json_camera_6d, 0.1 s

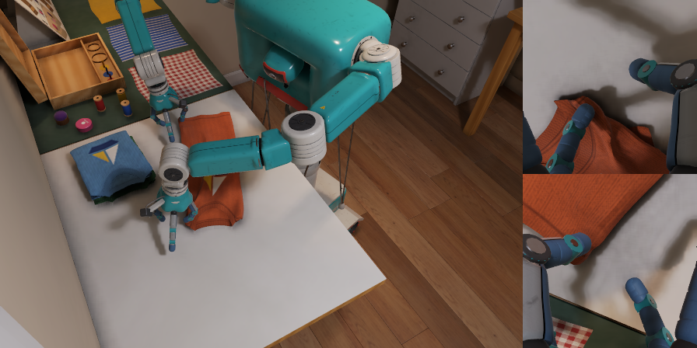R -277 -166 1386, 14 62 77, -98 21 1, 44, tips 0 -28 123, 94 0 111, 0 29 123, -93 0 112. L -223 114 1146, -15 65 74, -99 -5 -16, 44, tips 0 29 123, 96 0 108, 0 -28 123, -96 0 108. Base. Camera 982, 0 -65 -76
{"right": {"position": [-0.277, -0.166, 1.386], "rotation": [0.151, 0.756, -0.637, -0.978, 0.208, 0.014], "gripper": 0.044, "thumb": [0.000, -0.028, 0.123], "index": [0.094, 0.000, 0.111], "middle": [0.000, 0.029, 0.123], "ring": [-0.093, 0.000, 0.112]}, "left": {"position": [-0.223, 0.114, 1.146], "rotation": [0.068, 0.758, -0.649, -0.986, -0.049, -0.160], "gripper": 0.044, "thumb": [0.000, 0.029, 0.123], "index": [0.096, 0.000, 0.108], "middle": [0.000, -0.028, 0.123], "ring": [-0.096, 0.000, 0.108]}, "base": [0.000, 0.000, 0.000]}

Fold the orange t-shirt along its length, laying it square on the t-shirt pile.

{"right": {"position": [-0.281, -0.184, 1.365], "rotation": [0.151, 0.754, -0.639, -0.983, 0.180, -0.020], "gripper": 0.050, "thumb": [0.000, -0.031, 0.123], "index": [0.097, 0.000, 0.107], "middle": [0.000, 0.031, 0.123], "ring": [-0.095, 0.000, 0.109]}, "left": {"position": [-0.227, 0.097, 1.124], "rotation": [0.068, 0.757, -0.649, -0.979, -0.074, -0.189], "gripper": 0.050, "thumb": [0.000, 0.033, 0.123], "index": [0.095, 0.000, 0.109], "middle": [0.000, -0.032, 0.123], "ring": [-0.096, 0.000, 0.109]}, "base": [0.000, 0.000, 0.000]}
